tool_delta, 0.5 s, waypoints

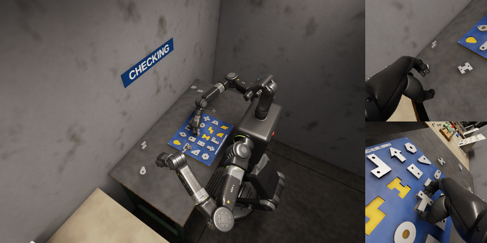R 76 1161 899, 0 100 0, -41 0 -91, 43, tips 15 17 124, 24 76 125, 6 74 125, -10 43 56, -22 42 51. L -114 984 522, 0 100 0, 73 0 -68, 44, tips 15 -17 124, 24 -76 125, 7 -76 125, -10 -40 66, -21 -39 59. Base. Camera 2050, -2 76 65, 100 3 0

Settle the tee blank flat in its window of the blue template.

R500500508500500502485t502523495i499489498m500490497r500500500l501499500 L500500500500500500499t500501500m500500500r500500500l500500500 B500500500
